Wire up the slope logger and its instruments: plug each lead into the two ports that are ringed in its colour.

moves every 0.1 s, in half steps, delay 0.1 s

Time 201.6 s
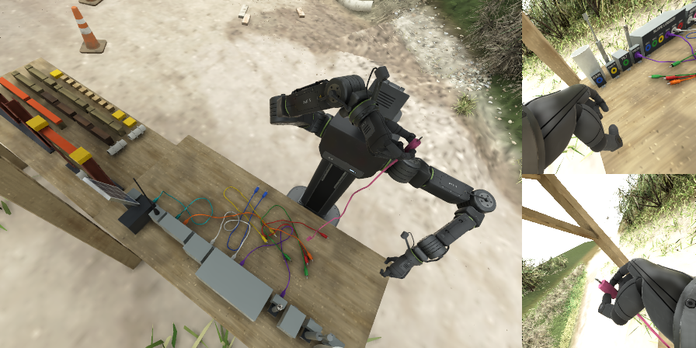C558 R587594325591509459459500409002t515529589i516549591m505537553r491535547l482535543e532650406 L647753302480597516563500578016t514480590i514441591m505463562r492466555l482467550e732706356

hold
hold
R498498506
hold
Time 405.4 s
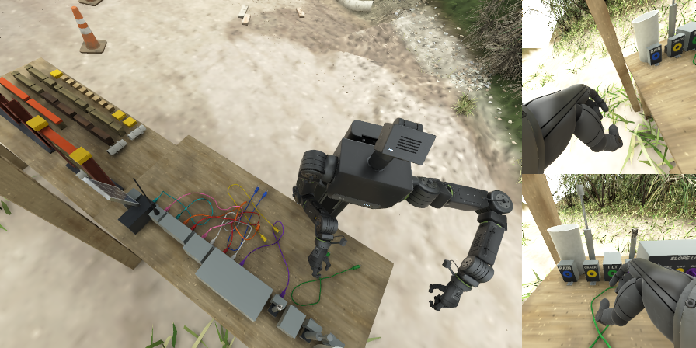C558 R589758294544572446425497434015t514520591i514559591m505536563r492534555l482533550e575775391 L686753275475596509532500595015t514480590i514441591m505464562r492466555l482467550e748705354

R625422460470432504500e425500398
R646416473469418508500e406490376
R655424492468408515500e394474360
R653442513475402523500e382454350
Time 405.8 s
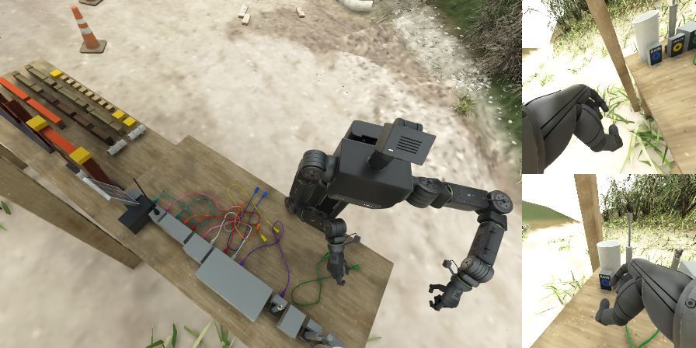C558 R611745289561566456456483412015t514520591i514559591m505536563r492534555l482533550e563774373 L686753275475596509532500595015t514480590i514441591m505464562r492466555l482467550e748705354

R637468531482400530500e376430347
R607498545491406537500e372406352
R569526549502414544500e373386363
R529544543509428548500e379370380
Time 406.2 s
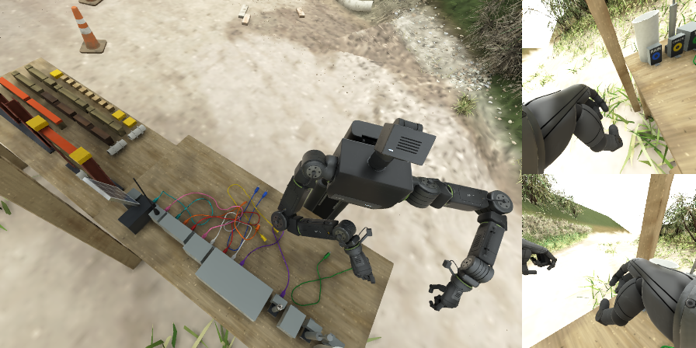C558 R630743295563576483508472404015t514520591i514559591m505536563r492534555l482533550e545762350 L686753275475596509532500595015t514480590i514441591m505464562r492466555l482467550e748705355

R491552532516442548500e389362399
R463552521522456545500e402360420
R444546510523470541500e416368441
R436534503521482534500e432382459
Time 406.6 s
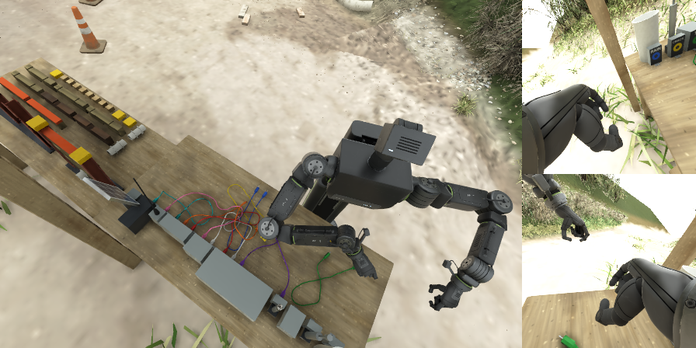C558 R627752300544590505539486409015t514520591i514559591m505536563r492534555l482533550e529742336 L686753275475596509532500595015t514480590i514441591m505464562r492466555l482467550e748705355

R440522499519490527500e449404474
R453514499513494519500e462430486
R469506499508498512500e478456492
hold
